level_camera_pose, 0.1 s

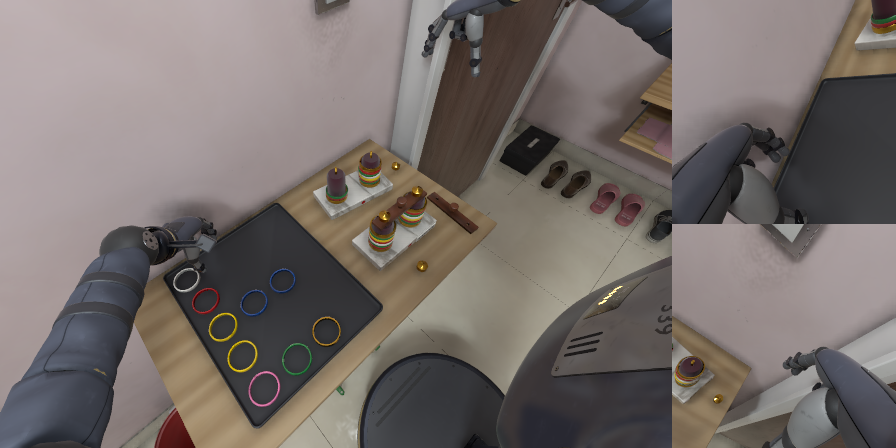R 225 322 630, 0 100 0, -65 0 76, 96, tips 15 -12 123, 24 105 124, 6 106 125, -10 40 66, -22 39 60. L -307 577 335, 2 100 1, 5 1 -100, 64, tips 15 -7 124, 23 -86 125, 6 -86 125, -10 -40 67, -21 -39 59. Base. Camera 645, -3 82 57, 100 3 0
R556580407500600500435500576096t500500500i500500500m500500500r500500500l500500500 L423644334502600501505501400064t500500500i500500500m500500500r500500500l500500500 B500500500

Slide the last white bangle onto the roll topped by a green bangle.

R556580408500600500435500576096m499500500l501500500 L413647327500600501503501400064
